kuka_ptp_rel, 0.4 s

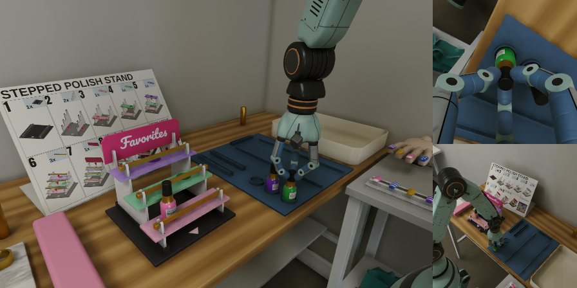R joints 11 14 132 5 24 -23, 317 -67 81, 0 0 -100, 99 14 0, 12, tips 0 -13 146, 13 8 146, -12 7 145. Torso joints 222. Base. Camera -47 385 393, 77 -50 -40, -54 -84 1

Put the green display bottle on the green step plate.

PTP_REL {A1 -4.33, A2 -8.11, A3 -3.78, A4 -2.70, A5 11.74, A6 6.50}
GRIP(0.0)
SET_index({index_x -1.0, index_y -0.9, index_z -2.0})
SET_middle({middle_x 0.9, middle_y 0.0, middle_z -1.9})
